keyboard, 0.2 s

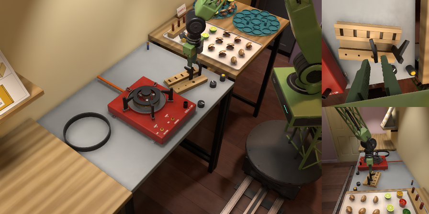R 154 1071 1303, 0 100 0, 60 0 80, 24. Base. Camera 1998, 0 72 69, 100 0 0

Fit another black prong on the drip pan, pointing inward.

> f15
